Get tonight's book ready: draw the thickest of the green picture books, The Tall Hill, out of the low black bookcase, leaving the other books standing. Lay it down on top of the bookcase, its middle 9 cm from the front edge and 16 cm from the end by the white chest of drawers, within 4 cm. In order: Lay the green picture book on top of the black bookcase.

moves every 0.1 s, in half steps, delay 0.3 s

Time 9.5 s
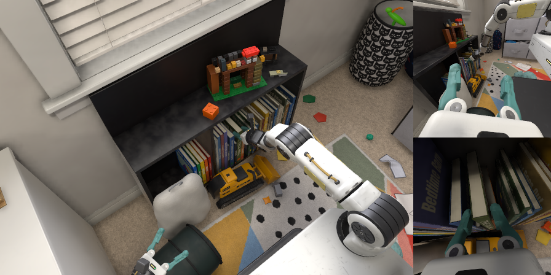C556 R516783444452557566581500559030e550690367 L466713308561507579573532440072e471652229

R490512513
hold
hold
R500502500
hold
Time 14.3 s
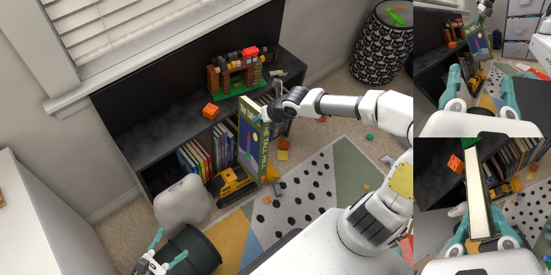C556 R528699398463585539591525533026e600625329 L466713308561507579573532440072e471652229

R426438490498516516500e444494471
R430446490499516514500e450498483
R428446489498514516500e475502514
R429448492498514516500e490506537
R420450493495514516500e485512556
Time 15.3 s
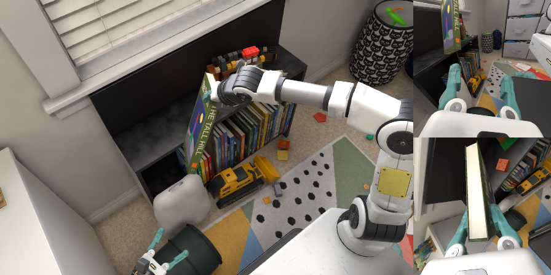C556 R490669392455577545587549502026e585625332 L466713308561507579573532440072e471652229

R383500510499504512500e384560511
R389512515499504514500e385566494
R416526515501500518500e422544487
R469546512501494526500e496496492
R522562511503490530500e554458498
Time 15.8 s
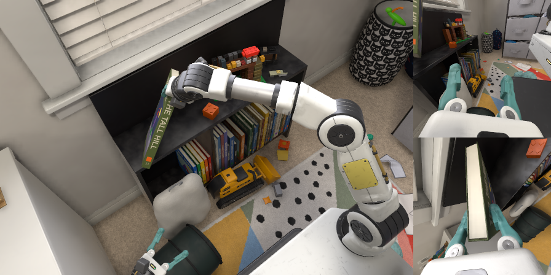C556 R461667395454575547584554495026e562638344 L466713308561507579573532440072e471652229

R553570512501488533500e573450499
R558572513499488532500e565464503
R556578515497490530500e553480512
R554584518497490530500
R552590521498488533500
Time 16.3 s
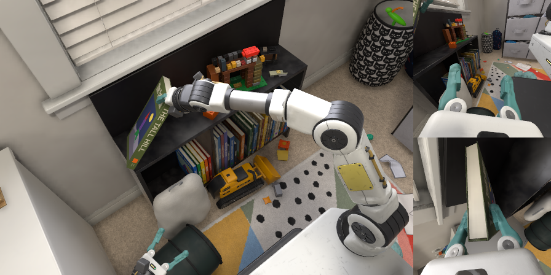C556 R459680399436562545570572500026e560638342 L466713308561507579573532440072e471652229

R552592521498490536500
R548588516496492539500
R543586512496494539500
R538588513496496539500
R533588512496496539500
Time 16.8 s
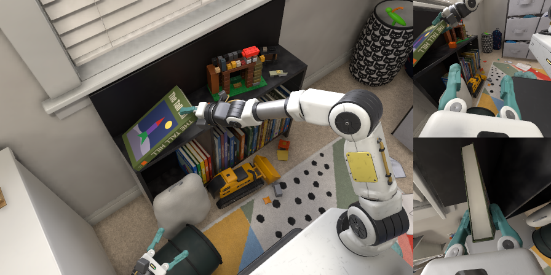C556 R471701404417541537546589504026e571638350 L466713308561507579573532440072e471652229

R526584509497498535500
R518572506496498529500
R513560502497500525500
R509548502496500519500
R507536500498500513500
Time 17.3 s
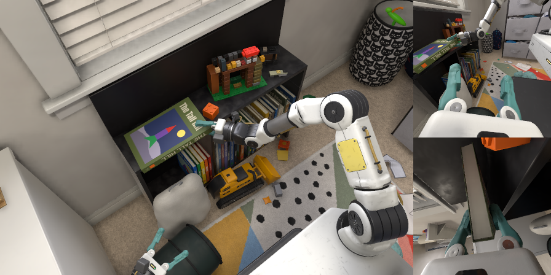C556 R479722407407513533515599502026e574655367 L466713308561507579573532440072e471652229

R504524501498500509500
R503512500
hold
hold
R500502500
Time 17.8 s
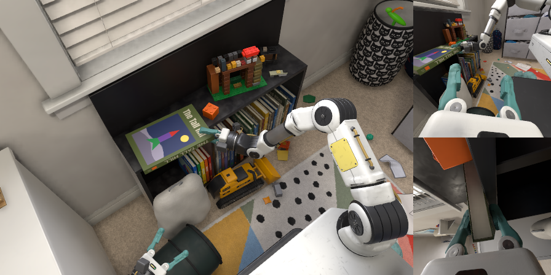C556 R480731407406501533500600499026e573669374 L466713308561507579573532440072e471652229

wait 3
R502502501500500500540
R502502501500500500540
R502502501500500500540
R500502500500500500540
R501500498500500500533
hold
hold
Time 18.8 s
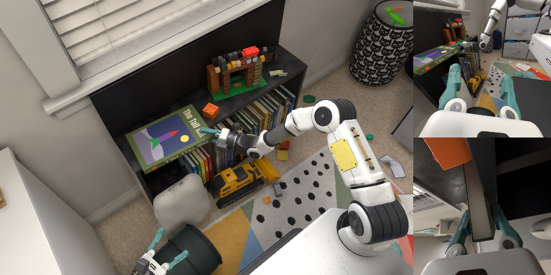C556 R480731407406501533500600499040e573670374 L466713308561507579573532440072e471652229

hold
hold
R510502490
R525504473
R538502449
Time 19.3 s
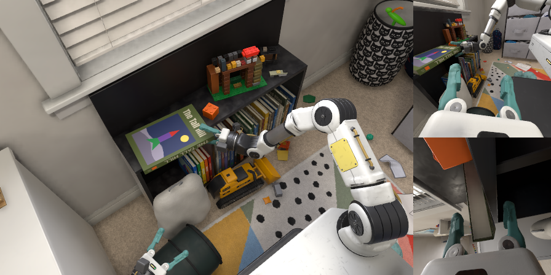C556 R480731407406501533501600499072e573670374 L466713308561507579573532440072e471652229

R544494428
R514474424
R472452434
R441446456e481460476
R438458476
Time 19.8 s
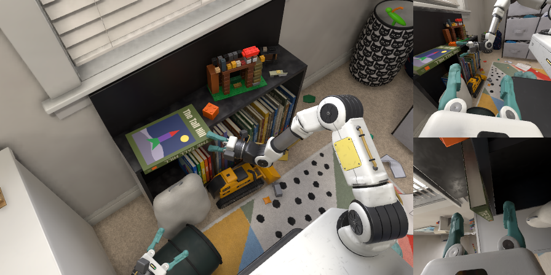C556 R487731397406501533501600499072e576665373 L466713308561507579573532440072e471652229

R448476499
R458490516
R467498528
R474500535
R474502538502500501500
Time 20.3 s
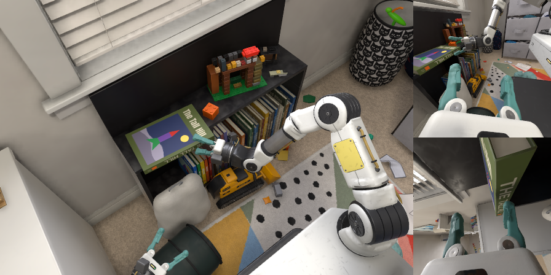C556 R475721390406501533501600499072e571659369 L466713308561507579573532440072e471652229

R475502537
R477500535
R479500532
R494500515
R512500491e511488498
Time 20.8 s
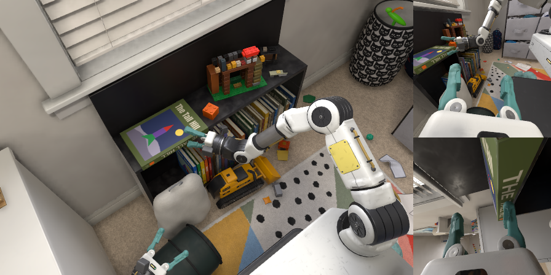C556 R468721398405501533500600500072e568663370 L466713308561507579573532440072e471652229

R533496472e524472495
R551490458e533458489
R565484456e539446484
R573482462e545446483
R565482469
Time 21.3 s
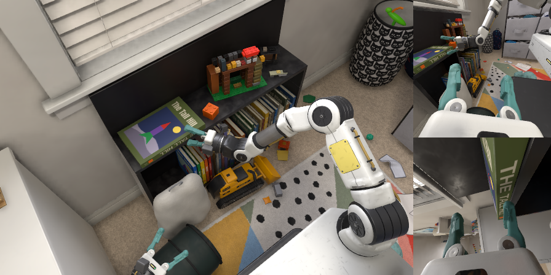C556 R470720397406501533501600500072e568663370 L466713308561507579573532440072e471652229

R550486480
R528494489
hold
R504500498
hold
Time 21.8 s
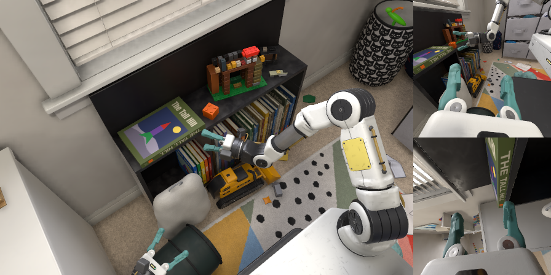C556 R484716390406501533501600500072e577653367 L466713308561507579573532440072e471652229

hold
hold
hold
hold
hold
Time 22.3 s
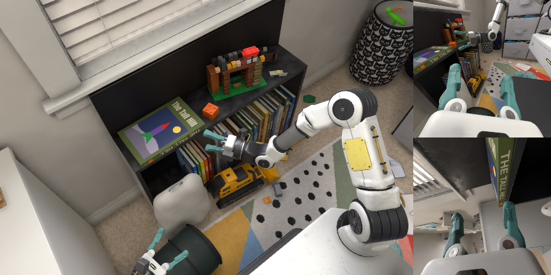C556 R485716389406500533500600500072e578652367 L466713308561507579573532440072e471652229

hold
hold
hold
hold
hold
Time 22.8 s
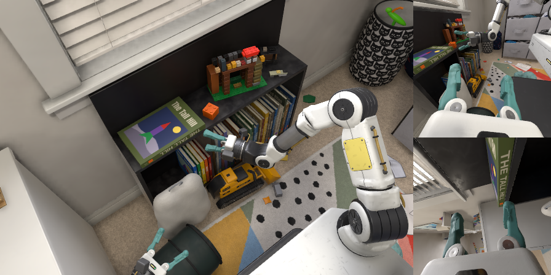C556 R485716389406500533500600500072e578652367 L466713308561507579573532440072e471652229

done
